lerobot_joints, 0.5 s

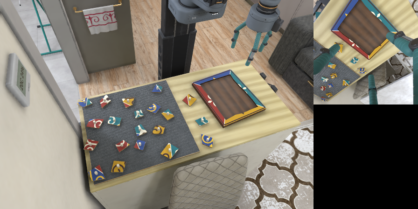R joints -17 21 20 88 -25 85 -28, 573 24 308, 0 0 -100, 0 100 0, 118. Torso joints 887. Base. Camera 1136 -566 921, -56 19 -81, 31 95 0
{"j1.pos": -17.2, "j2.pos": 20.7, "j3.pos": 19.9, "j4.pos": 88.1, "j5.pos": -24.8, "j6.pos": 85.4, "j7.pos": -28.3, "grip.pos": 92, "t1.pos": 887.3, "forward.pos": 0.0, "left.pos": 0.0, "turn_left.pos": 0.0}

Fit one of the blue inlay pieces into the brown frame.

{"j1.pos": -12.2, "j2.pos": 27.1, "j3.pos": 17.1, "j4.pos": 105.5, "j5.pos": -18.5, "j6.pos": 67.4, "j7.pos": -36.5, "grip.pos": 40, "t1.pos": 887.3, "forward.pos": 0.0, "left.pos": 0.0, "turn_left.pos": 0.0}
